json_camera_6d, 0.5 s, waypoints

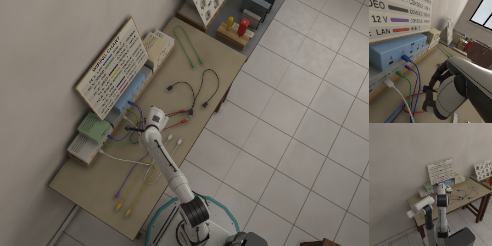R -191 -14 2002, -26 16 95, 37 -89 25, 5, tips 25 47 154, 26 82 157, 10 64 89, -14 61 79, -31 60 72. Base. Camera 1973, 6 -33 -94
{"arm": {"position": [-0.191, -0.014, 2.002], "rotation": [-0.892, -0.418, -0.172, 0.372, -0.895, 0.247], "gripper": 0.005, "thumb": [0.025, 0.047, 0.154], "index": [0.026, 0.082, 0.157], "middle": [0.010, 0.064, 0.089], "ring": [-0.014, 0.061, 0.079], "little": [-0.031, 0.060, 0.072]}, "base": [0.000, 0.000, 0.000]}

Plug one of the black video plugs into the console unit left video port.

{"arm": {"position": [-0.263, 0.041, 1.991], "rotation": [-0.717, -0.635, -0.286, 0.597, -0.772, 0.218], "gripper": 0.000, "thumb": [0.028, 0.061, 0.147], "index": [0.028, 0.069, 0.150], "middle": [0.009, 0.064, 0.089], "ring": [-0.014, 0.061, 0.079], "little": [-0.031, 0.059, 0.073]}, "base": [0.000, 0.000, 0.000]}
